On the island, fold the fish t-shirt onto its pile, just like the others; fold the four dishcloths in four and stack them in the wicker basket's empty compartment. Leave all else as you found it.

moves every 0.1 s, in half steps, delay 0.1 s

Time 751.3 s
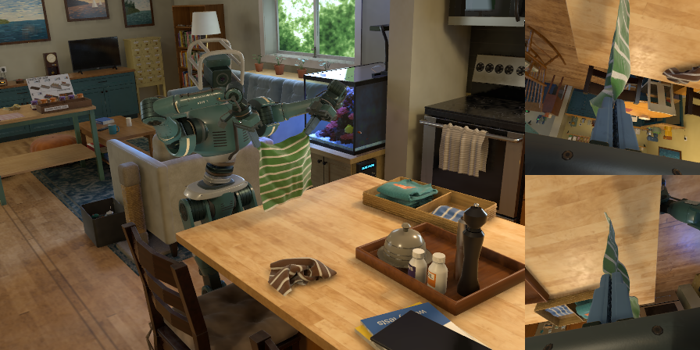C519 R488631698531593522441500581002e398594698 L534629731440567456559500419003e570618826

R502510489 L509520494502500498500
R504518479502500498500 L518538490503500495500
R505522475503500495500 L522548488505500495500
R504522477 L522546488505500495500
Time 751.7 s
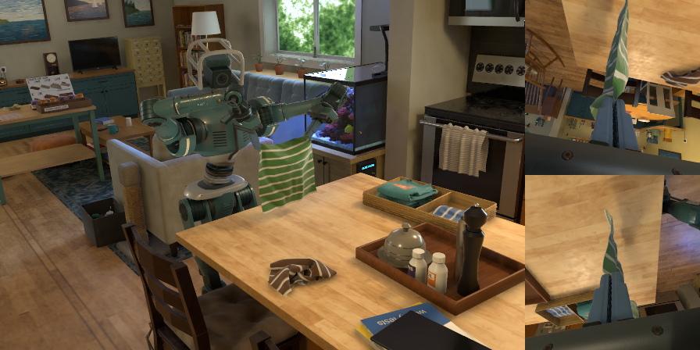C519 R489634695532592523441500580002e398597697 L536635730441569457559500419003e570620824

R501514485502500498500 L513528493
hold
hold
hold
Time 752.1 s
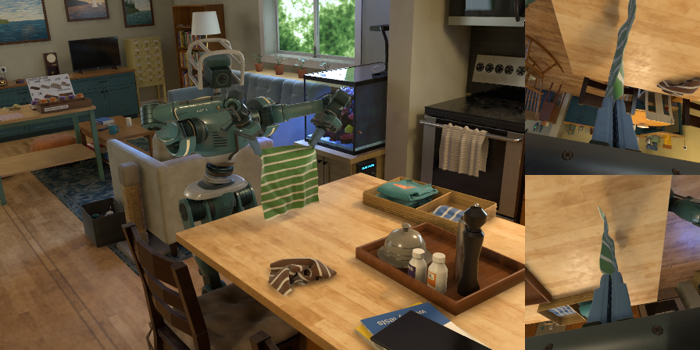C519 R489637693533591524441500581002e398598696 L539640729442571459559500419003e570621823

L500500500
hold
hold
hold
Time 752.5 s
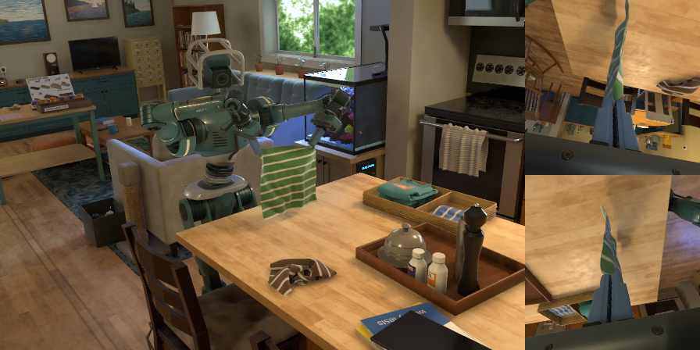C519 R489637693533591524441500581002e398598696 L538640729443571458559500419003e570621823

hold
hold
hold
hold
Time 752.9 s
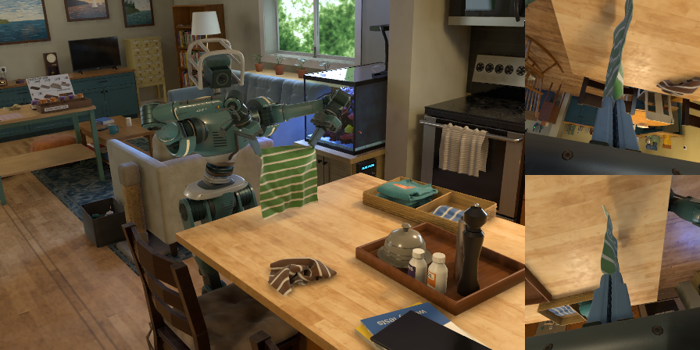C519 R489637693533591524441500580002e398598696 L538640729443571458559500419003e571621823

hold
hold
hold
hold
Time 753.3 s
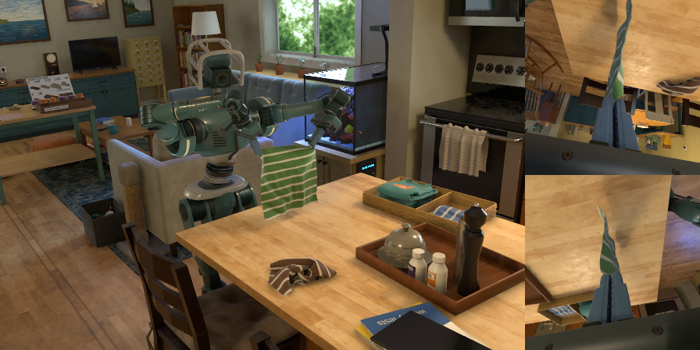C519 R489637693533591524441500580002e398598696 L539640729443571458559500419003e571621823

hold
hold
hold
hold
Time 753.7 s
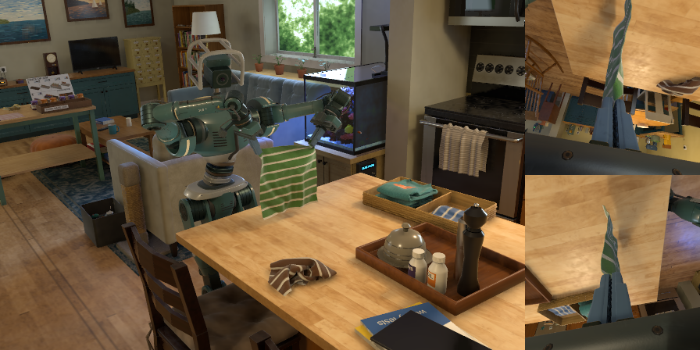C519 R489637693533591524441500580002e398598696 L539640729443571458559500419003e571621823

hold
hold
hold
hold
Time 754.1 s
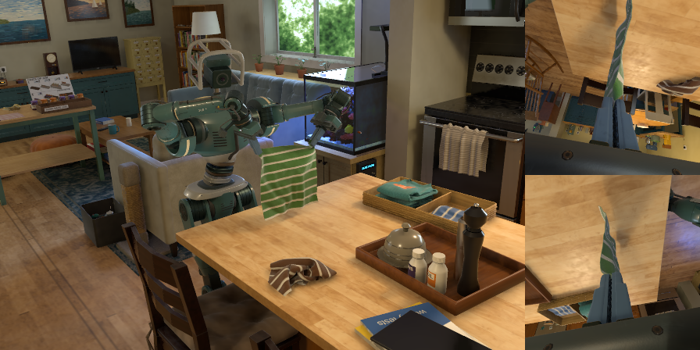C519 R489637693533591524441500580002e398598696 L538640729443571458559500419003e570621823

hold
hold
hold
hold
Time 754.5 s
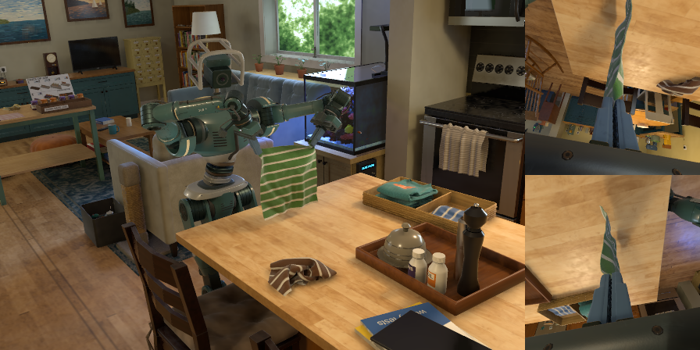C519 R489637693533591524441500580002e398598696 L538640729443571458559500419003e570621823

hold
hold
R513504483 L513504483
R526506466 L526508466e496498468
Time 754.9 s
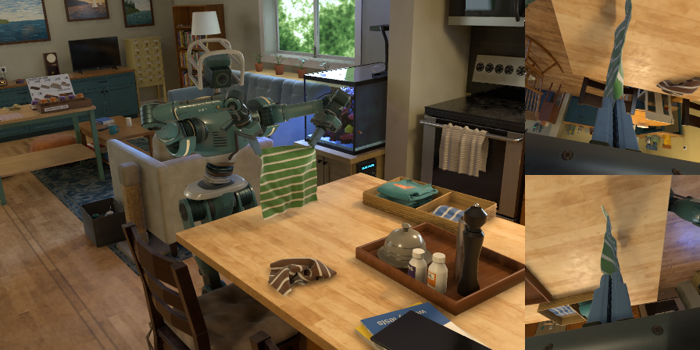C519 R490637692533591524441500581002e400599696 L539640727443571458559500419003e570621822

R533510459 L530512457e493496465
R531510459 L528510458
R529510462 L527508460
R529508462e543506502 L527510462
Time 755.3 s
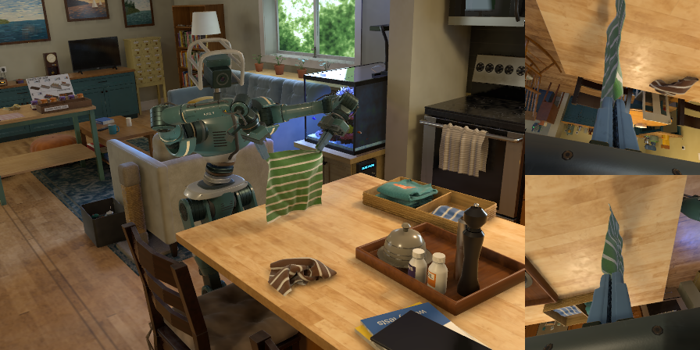C519 R497639682533591524441500580002e409601695 L546642718442571459559500419003e569621813

R529508460e545506503 L529510460
R528510464e543512502 L526512464
R513522483e512510500 L511520484498498498500
R495530505497502496500 L497530505
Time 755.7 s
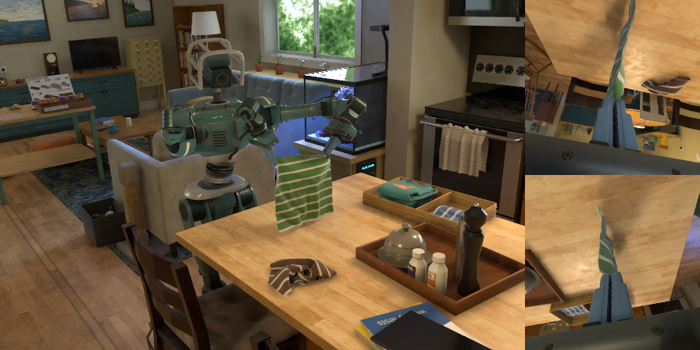C519 R502642676533591524441500580002e417603695 L551646711443571458559500419003e567622806

R487532517495502497500 L491534516495500497500
R485534519495500497500 L487534519495500497500
R484532522 L484530522497500496500
R479528527498500498500 L481528526498500498500
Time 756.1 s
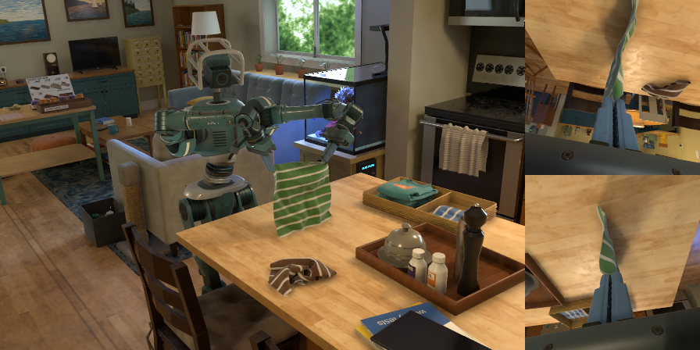C519 R499649680535591521441504581002e409604693 L548653715445571456559496419003e569626813

R476526531 L480524531498500498500e509506537
R476526531498500498500 L480524531498500498500e508502539
R477526529498500498500 L479524529498500498500
R478526531498500498500 L479526529498500498500
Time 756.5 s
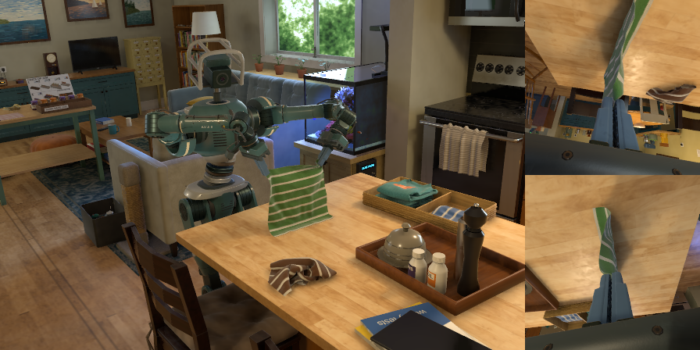C519 R493655687536591519441506580002e400605692 L543659722445570455559494420003e571628821

R478526531498500498500e468500502 L480524531498500498500
R478526531498500498500e470498504 L480524531498500498500
R477526529498500498500e472504501 L479524529498500498500
R477526529498500498500e472504501 L479526529498502498500
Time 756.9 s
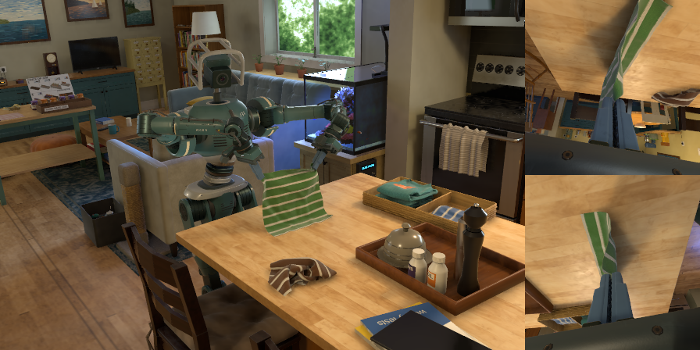C519 R488661694537591518441509580002e393606693 L539664728447570453559492420003e572630829

R477526529498500498500 L479526529498502498500
R478526531498500498500 L480526531498500498500
R476528531 L478524533
R476526531 L476524533500500498500
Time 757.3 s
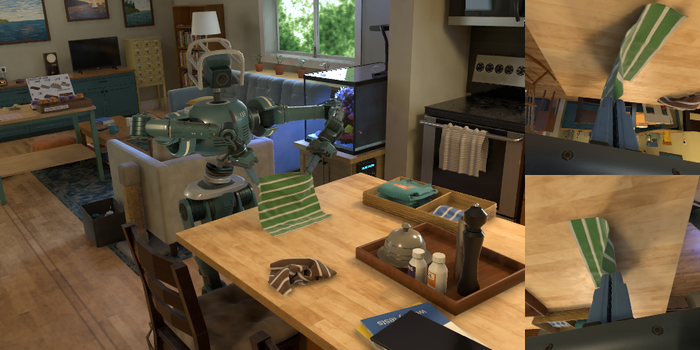C519 R483667701539591516441511580002e387607693 L534670735447570452559490420003e572632836

R476524533498500498500 L476524531
R476526533e474500505 L476526533498500498500
R476526533e483498505 L476524533
R476524531 L476524533
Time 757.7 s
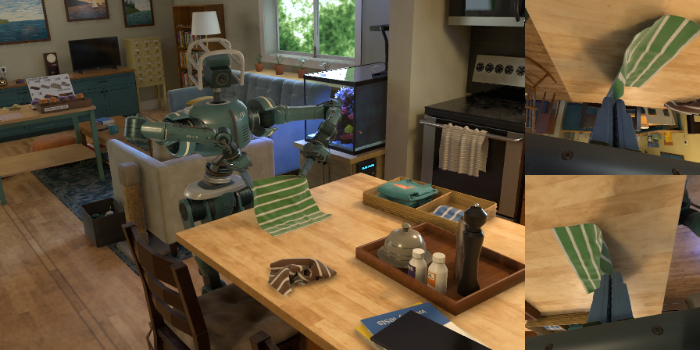C519 R478673708539591516441512580002e383608694 L528676743448570451559488420003e571634842

R474524532498500498500 L476526533
R474526532 L476524533
R476526533 L476524533498500498500
R476526533 L476526533e495498527
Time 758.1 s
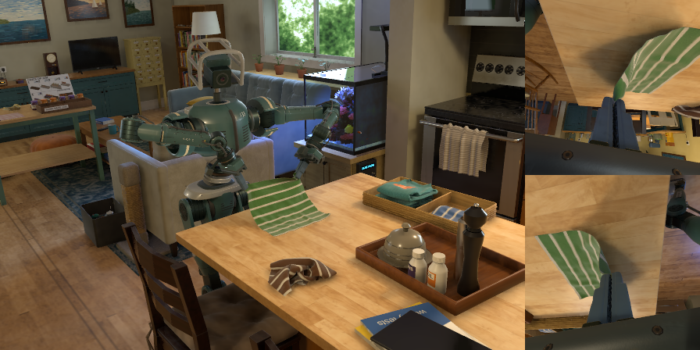C519 R472678716540590515441513580002e379610695 L523681750448570451559487420003e570636849

R476524533498500500500 L476524533
R477522529e488500502 L478520531
R485514517 L487514519
L497506507500502500500
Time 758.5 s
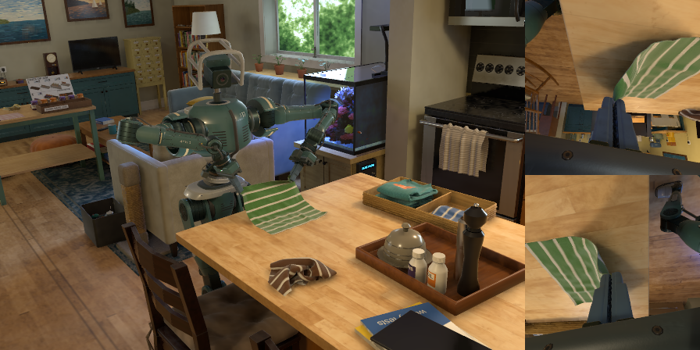C519 R468682722540590514441514580002e376611695 L518686756449570450559487420003e569636853

R500502500500500500500
hold
hold
hold
R512500487505500503500 L508502490504500501500
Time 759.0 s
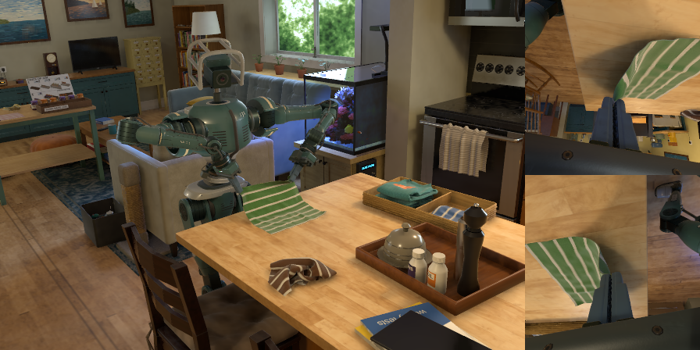C519 R468683722540590514441514580002e376611695 L518686756448570451558487420003e569636853

R522500477509500506500 L517502482509498506500
R527500472512500508500 L520502480510500508500
R525498473512500508500 L518504480510500508500
R523500473512500508500 L518504478512500508500
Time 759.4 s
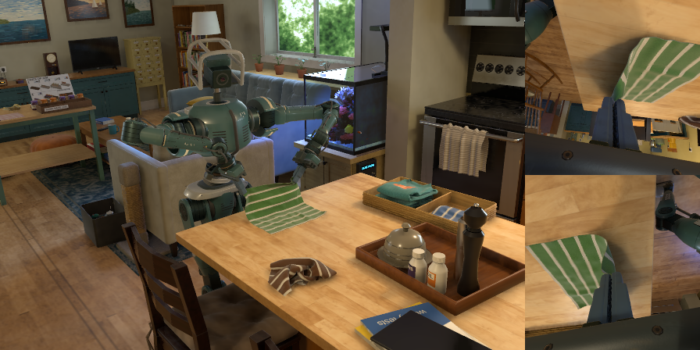C519 R473683716535591521441504580002e382611693 L522686752445570456559495419003e570636848

R523504471512500508500 L518504476514500509500
R523504471512500508500 L517504474514500509500
R521504471512500510500e537502493 L518506476512500508500
R519508474512502510500 L516508478512500508500
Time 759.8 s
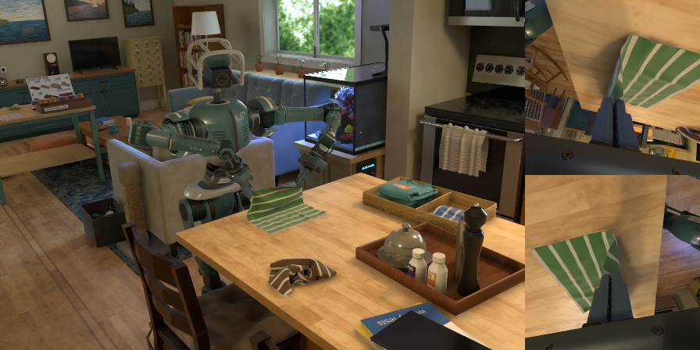C519 R478684710529591530441492580002e390613691 L526687747440571463559508419003e572637840

R518514476510502508500 L515512481510498508500
R516516478509500506500 L513514481509498506500
R516514478509500506500 L513514481509500506500
R516514478509500506500 L513514481509500506500
